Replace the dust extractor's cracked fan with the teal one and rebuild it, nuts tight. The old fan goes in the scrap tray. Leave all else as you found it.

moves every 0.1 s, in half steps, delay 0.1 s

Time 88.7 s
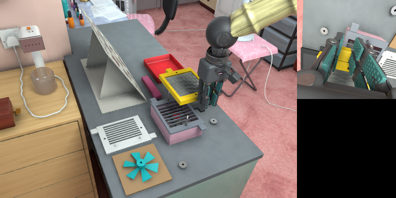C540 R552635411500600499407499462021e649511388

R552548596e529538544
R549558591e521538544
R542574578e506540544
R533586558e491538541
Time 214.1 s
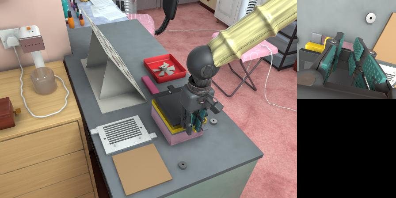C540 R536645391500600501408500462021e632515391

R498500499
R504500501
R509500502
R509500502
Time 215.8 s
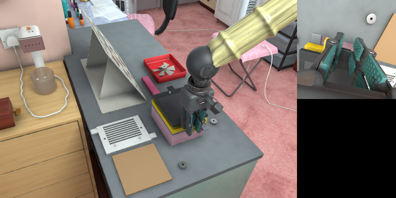C540 R536647391500600500408500461021e631515391

R500512500e495504505
Re498500500
hold
hold
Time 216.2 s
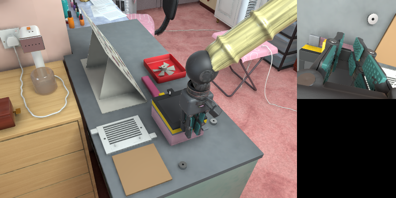C540 R536649391500600500408500462021e631517393

hold
R500500500500500500514
hold
hold
hold
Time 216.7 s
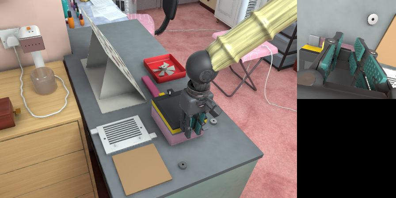C540 R536649391500600500408500461033e631517393

hold
hold
R500476500
R498454499500502500500
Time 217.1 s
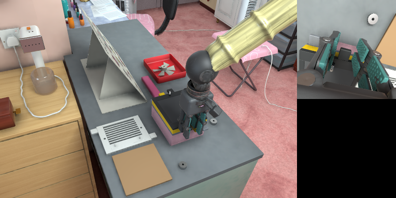C540 R536649391500600500408500462035e631517393

R482446502500510500500
R461454507500520500500
R424480516500538500500
R398508521500552500503e398510477
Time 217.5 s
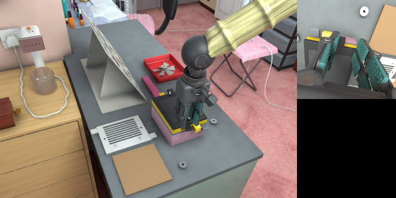C540 R530638392500600500404500472035e632514389

R384524524500558500500e382522479
R386530523500560500504e381526475
R388528523500560502500
R388528523500560502500
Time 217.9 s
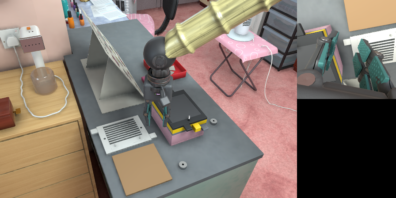C540 R506643397501600500401501516040e608517384

R387530525500560502500e391546473
R387532525500560502504e393554474
R387530525500560502500e397560473
R386528523502558501500e399568473
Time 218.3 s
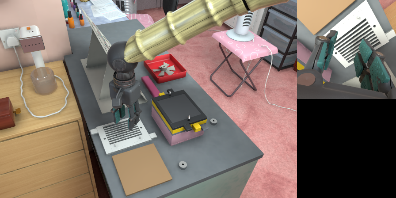C540 R482650402501600499418501557044e584527377

R389530525502558501500
R391530524500558502500
R408526520500550502500
R430520515502538501503
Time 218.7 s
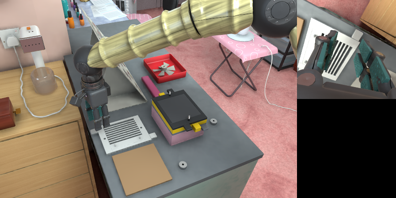C540 R458655406501600499449501586044e562544371

R463510509502520501500
R488504503
hold
hold
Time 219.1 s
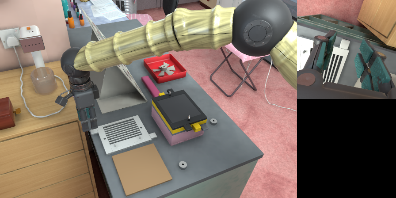C540 R451657407501600500461501592047e554553369

hold
hold
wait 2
R500520500500500500493
R500540500500502500490
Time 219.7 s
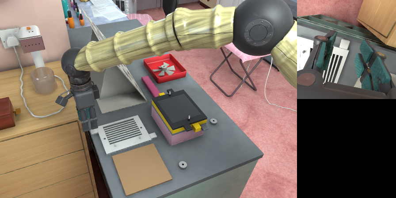C540 R451657407500600500461500592047e554552369

R500548500e494520510
R500540500
R501532498
R500524498
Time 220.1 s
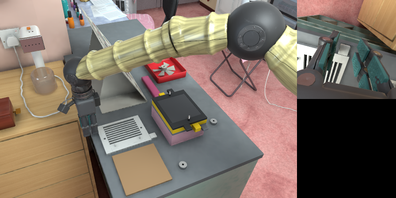C540 R451666407500600500461501592037e553556370

R500512500
hold
hold
R500500500500500502463
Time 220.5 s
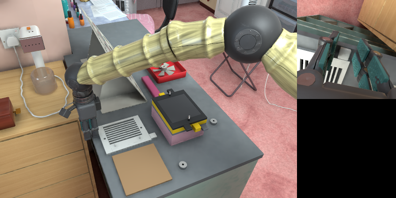C540 R451670407500600500461500592037e552558370

hold
hold
hold
hold
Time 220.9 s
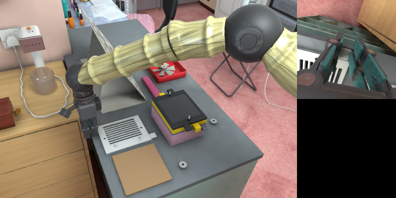C540 R451670407500600500461500592021e552558371

hold
R500484500
R500466498
R503436497500498498500
R507410496500494498500e523458492
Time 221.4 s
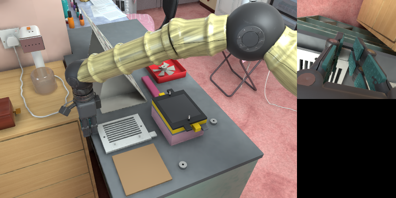C540 R451667407499600500461500592021e553556370

R519396491500486500500e537440493
R533396484500476500500e548430495
R557412472500458498500e564422499
R577428463500440498500e582416507
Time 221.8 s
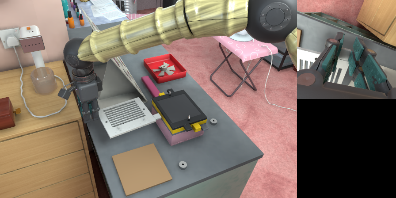C540 R455646406499600501452499588021e561543368

R591438458500430498500e594418514
R598442454500426498500e601426519
R597444452499426496500e604436522
R597448452499424496500e607444526
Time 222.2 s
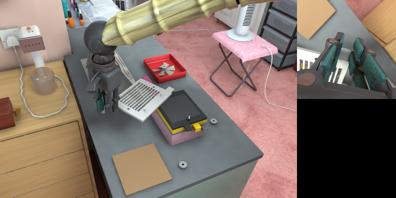C540 R473632397499600501416498554021e581525371

R596464454499426496500e600458529
R594490455500430498500e592474533
R587528459500434498500
R579558462499438496500
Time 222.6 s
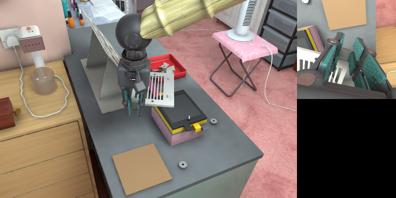C540 R494624388499600501400499502021e603515377

R564562468499450496500
R548550476500464498500e524512531
R527528485500480500500e513510521
Re504504507
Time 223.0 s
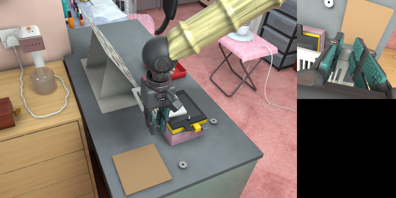C540 R508636381500600500406500465021e612516384

hold
hold
R531502511500498500500
R566502525
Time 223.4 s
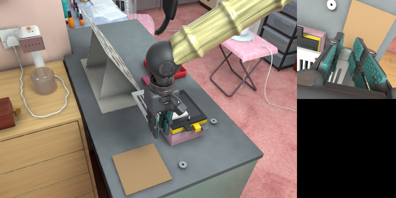C540 R510637380500600500407500462021e612516385

R581502530
R574502527e565494515
R552506518501498498500e545498514
R529508511
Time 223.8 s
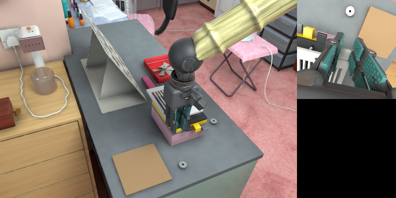C540 R525638386499600500408499461021e626515389

R512510505
R502512501
R500512500
R500510500
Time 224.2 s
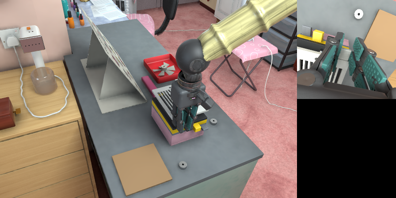C540 R529640388500600500408500460021e628515390

R500510500
R500510498
R500510498
hold
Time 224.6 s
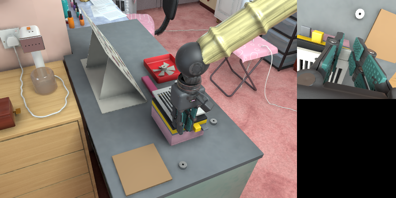C540 R529642388501600501408501460021e626515389

hold
hold
R500500498
R501496496
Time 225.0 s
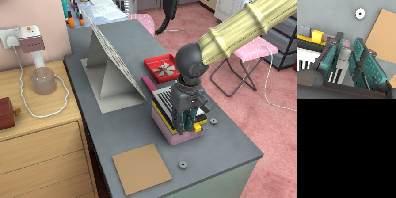C540 R529642388501600501408501460021e626515389

R501494498
hold
R500500498
R500506498
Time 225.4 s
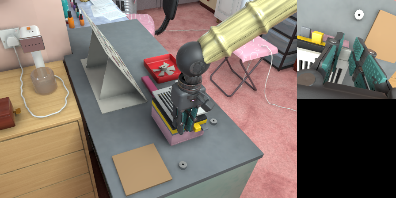C540 R529642388500600500408500460021e628515390

R500508500
R500506500
hold
hold
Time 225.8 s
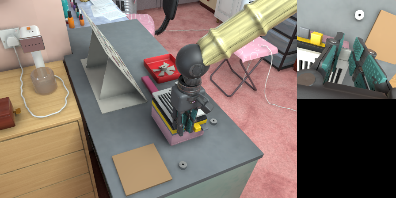C540 R529643388500600500408500460021e627515390

hold
R500504500
R500508500
R498510500e497506505
R498508500
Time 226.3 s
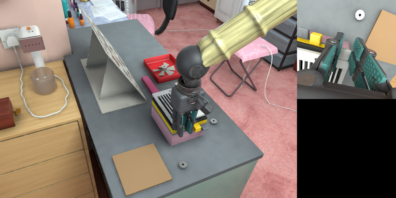C540 R529644388500600500408500460021e626515390

R500508500
R500510500
hold
hold
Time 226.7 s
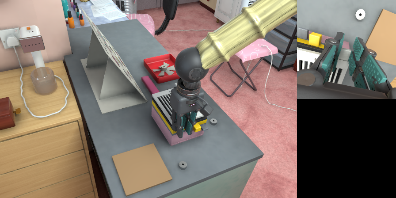C540 R529645388501600501408501461021e625516390

R500508500
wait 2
R501504498
R503502495
hold
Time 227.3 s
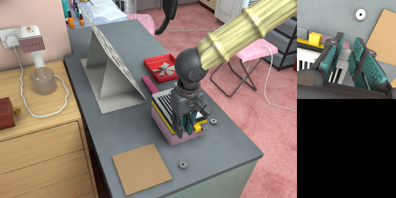C540 R529645388501600501408501460021e625515389

hold
R500500500
R498504500
hold
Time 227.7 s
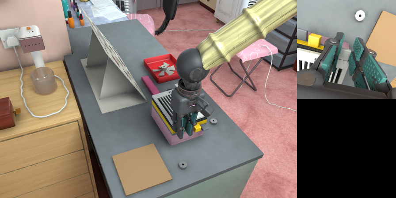C540 R529646387500600500408500460021e626516390

hold
R500498500
hold
R500500500
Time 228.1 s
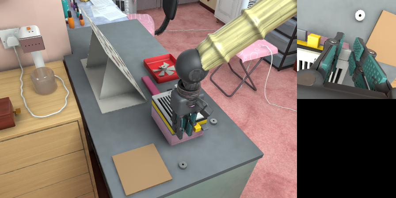C540 R529646387500600500408500460021e625516390

R500504500
R500506500
hold
hold
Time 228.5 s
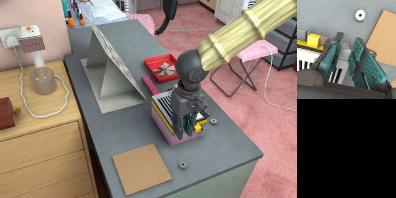C540 R529647388500600500408500460021e625516390

R500504500500500500514
hold
hold
hold
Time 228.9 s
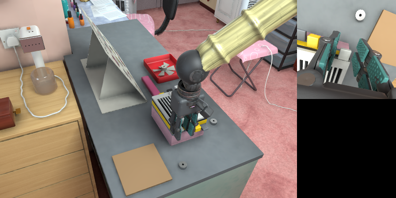C540 R529647388500600500408500460035e625516390

hold
hold
R500486500
R500470500
R500460498e522492497
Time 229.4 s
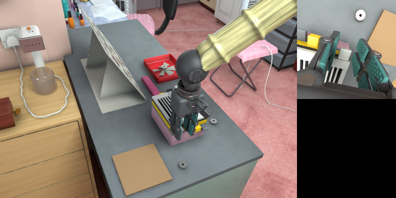C540 R529646388500600500408500460035e625516390

R501460496500498500500e523494501
R500466492500480500500
R501472485500456500500
R503488477500432498500e521526534
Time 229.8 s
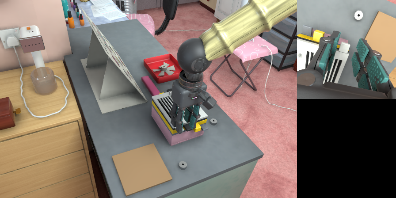C540 R529638387500600500411500455035e630515390

R501502471500416498500e516538548
R501512469500408500500e510542551
R503512468500406500500e507542548
R503518468500408500500e501544545
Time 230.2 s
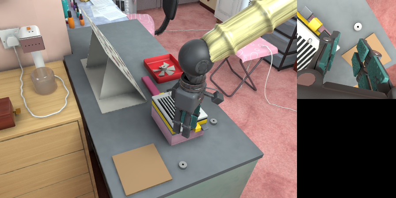C540 R529637381500600500451500413035e633521399

R501530471500412500510e494546543
R500556475500422500500e481548542
R503578477500432500509e470552538
R502576481500446500500e468544530
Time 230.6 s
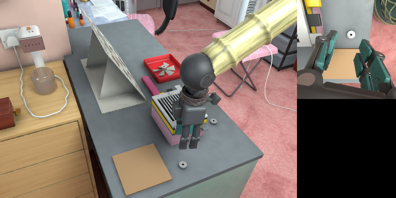C540 R530645375500600500515500401045e631531408

R500558484500460500500e475534523
R502530489500478502500e488518511
R501510496e499506504
R500500500e502500501
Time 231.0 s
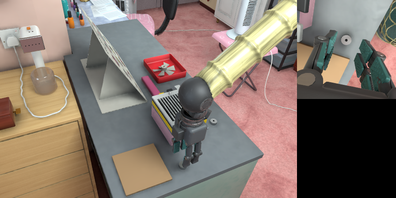C540 R530657372500600500545500410046e626539413

hold
hold
hold
R500522500500500500492
